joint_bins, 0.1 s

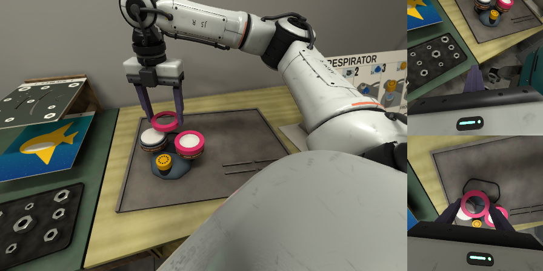R joints 106 45 -89 93 -78 102 -76, 478 -234 133, 0 -1 -100, -81 -59 1, 83. L joints 25 66 -5 138 102 -82 8, 337 164 106, 19 -62 -76, -78 -56 26, 0. Torso joints 338. Base. Head -44 43. Camera 130 -57 413, 53 -51 -68, -69 -72 0

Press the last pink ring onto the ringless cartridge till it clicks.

127 121 129 127 128 127 131 145 129 128 127 128 128 128 128 0 128 128 128 128 128 128
